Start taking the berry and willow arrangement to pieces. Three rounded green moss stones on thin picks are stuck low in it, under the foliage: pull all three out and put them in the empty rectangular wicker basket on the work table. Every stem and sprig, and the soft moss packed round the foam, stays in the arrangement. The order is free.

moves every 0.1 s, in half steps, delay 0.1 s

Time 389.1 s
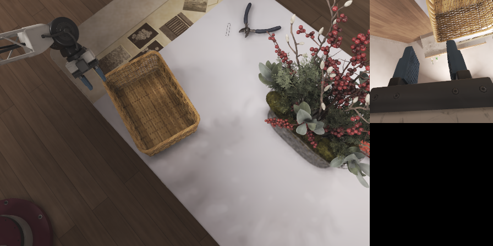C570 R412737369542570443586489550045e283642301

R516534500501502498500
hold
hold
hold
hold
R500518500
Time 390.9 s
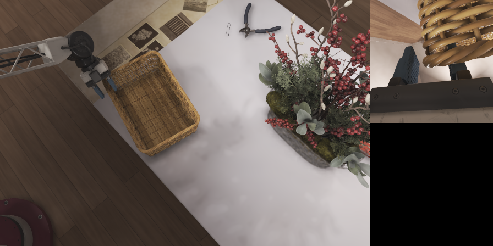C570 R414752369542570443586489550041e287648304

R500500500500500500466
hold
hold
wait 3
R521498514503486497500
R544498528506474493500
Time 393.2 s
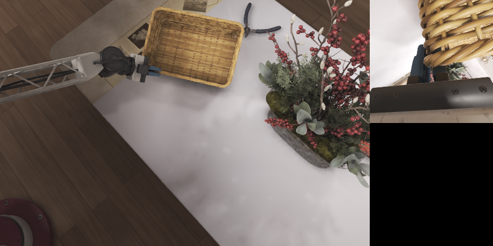C570 R463755394577561518520450584008e308664303

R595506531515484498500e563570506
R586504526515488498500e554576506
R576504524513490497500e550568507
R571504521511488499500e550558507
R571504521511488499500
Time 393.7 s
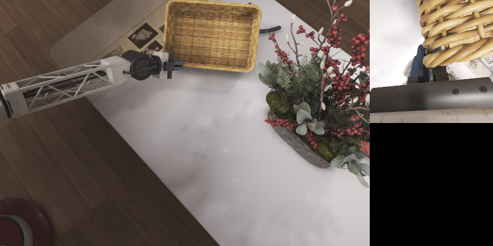C570 R486757401574558534508441581008e323681305

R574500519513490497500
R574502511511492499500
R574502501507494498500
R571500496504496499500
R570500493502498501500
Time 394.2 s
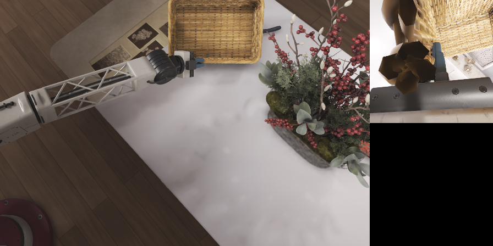C570 R504758403572555542502437578008e336701305

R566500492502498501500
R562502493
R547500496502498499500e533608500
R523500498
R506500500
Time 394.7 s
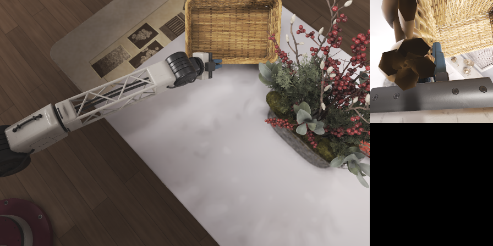C570 R518758402571555544500437578008e345726305

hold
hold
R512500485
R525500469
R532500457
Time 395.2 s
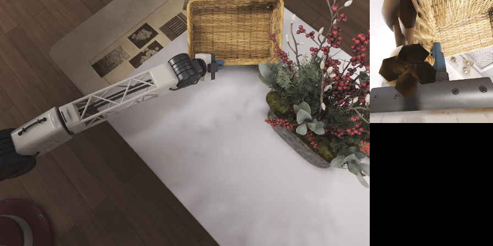C570 R521758399571555545500437578008e347728304

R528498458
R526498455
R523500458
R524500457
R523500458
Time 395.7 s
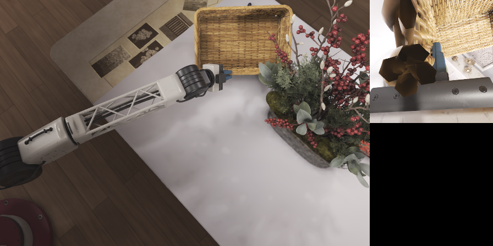C570 R527758387571555544500437578008e350732298

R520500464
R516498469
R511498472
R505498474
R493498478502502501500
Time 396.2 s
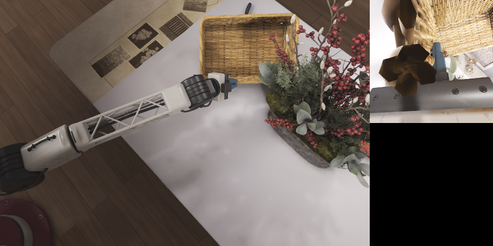C570 R530758379571555544500437578008e352730294

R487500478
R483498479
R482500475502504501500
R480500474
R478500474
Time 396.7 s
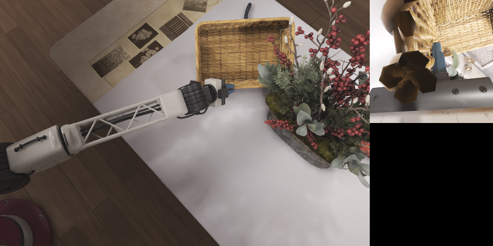C570 R527758374571554546498437578008e348714290

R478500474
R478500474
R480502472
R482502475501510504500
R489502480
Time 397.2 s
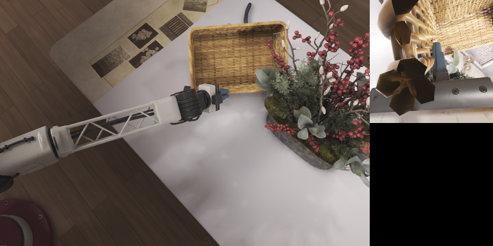C570 R521757369571553546498437577009e344703287

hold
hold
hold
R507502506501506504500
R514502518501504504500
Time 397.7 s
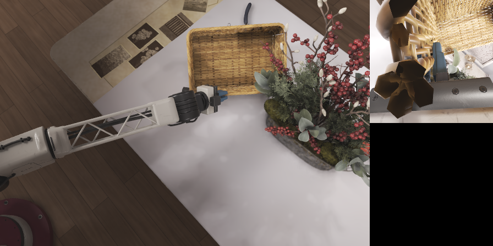C570 R521757369572553545499437577009e343702287

R523502524501502504500
R529504522501498504500
R537504516
R543502511e535606509
R538500506e531602506
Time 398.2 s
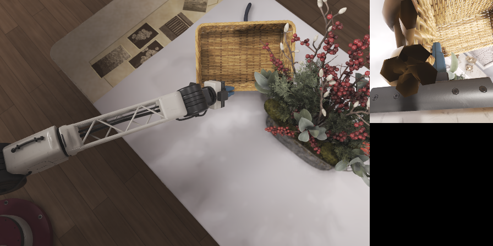C570 R530758373571555544499438578008e350720290

R527500499504504501500e522576504
R515500489502508501500e508528500
R505500483502508501500e497486495
R495500478502506501500e490454491
R489500472501510502500
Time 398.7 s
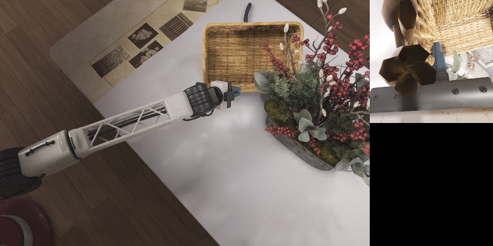C570 R533758371572554543500437577008e352726290

R481500470501512504500
R477500469501512504500
R477502469
R475502471500510506500
R475502471500510506500
